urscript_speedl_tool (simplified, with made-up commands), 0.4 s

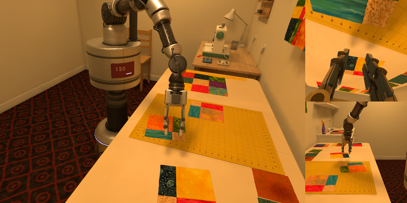R 107 466 615, -2 88 -47, 99 -5 -14, 42. Camera 1305, 2 48 87, 100 -5 0

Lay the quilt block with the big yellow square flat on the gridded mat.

speedl(in_tool([-0.158, -0.030, 0.119, -0.25, -0.16, -0.55]), a=5)
rq_move(167)
